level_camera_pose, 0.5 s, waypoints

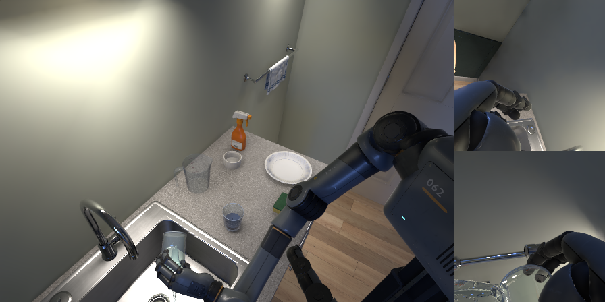R -139 743 348, -52 29 80, -74 -63 -25, 61, tips 17 7 124, 27 83 125, 6 85 125, -16 81 121. L 40 291 99, -49 35 80, 72 -36 60, 96, tips 17 13 122, 29 -106 124, 6 -107 125, -18 -107 121. Camera 910, 2 66 75, 100 -3 0
R465686337448529580426437475061t500500500i500500500m500500500r500500500 L510573275451535580572464560096t500500500i500500500m500500500r500500500

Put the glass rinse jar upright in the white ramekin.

R465685335444512582428444459046t501538493i499479497m500487498r500495499
